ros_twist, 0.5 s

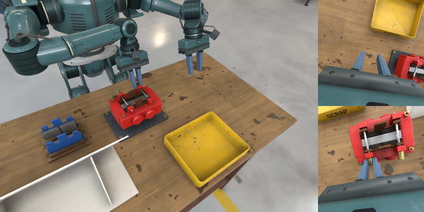R 416 35 975, 34 0 -94, 1 -100 0, 13. L 506 241 1034, 36 1 -93, 0 -100 -1, 34. Base. Camera 911 -232 1480, -53 41 -74, 55 83 7

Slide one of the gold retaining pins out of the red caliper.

right_twist: {linear: {x: -0.065, y: 0.000, z: 0.000}, angular: {x: 0.00, y: 0.00, z: 0.00}}
right_gripper: {position: 0.000}
left_twist: {linear: {x: 0.000, y: 0.000, z: 0.000}, angular: {x: 0.00, y: 0.00, z: 0.00}}
left_gripper: {position: 0.034}
cmd_vel: {linear: {x: 0.001, y: 0.000}, angular: {z: 0.000}}
